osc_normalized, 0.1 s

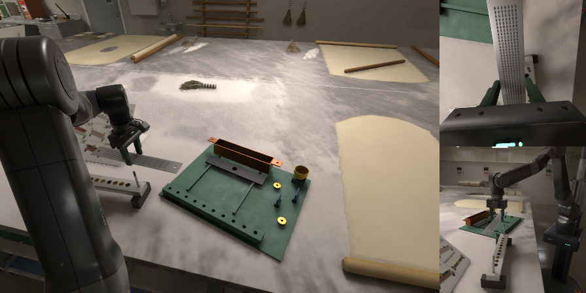R 514 -300 178, -2 -1 -100, -42 91 0, 52. Base. Camera -110 -66 677, 53 -59 -61, -74 -67 0

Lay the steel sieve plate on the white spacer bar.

[0.101, 0.107, 0.010, 0.007, 0.012, 0.024, 0.24, 0.000, 0.000, 0.000]
